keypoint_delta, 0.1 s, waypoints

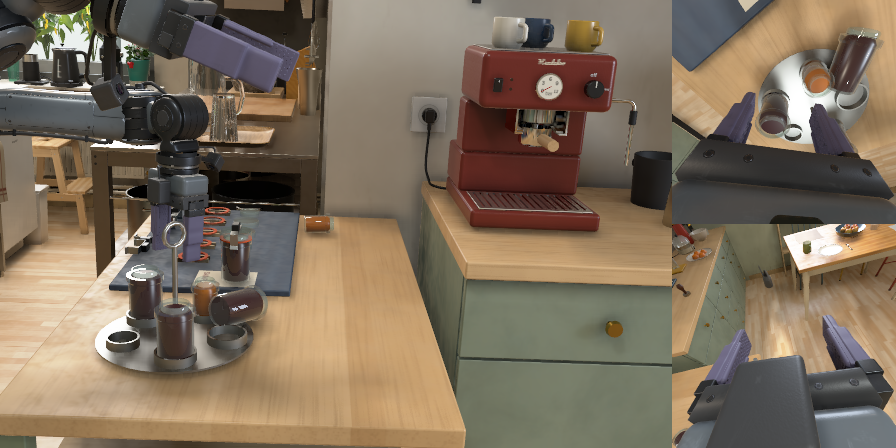R -52 53 668, 93 36 -8, -8 -1 -100, 94. L -240 383 1156, -3 100 -4, 74 0 -67, 69. Base. Camera 1302, 1 28 96, 100 -4 0

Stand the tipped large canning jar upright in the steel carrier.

R500500500 L573512523488499493494499484 B499500500
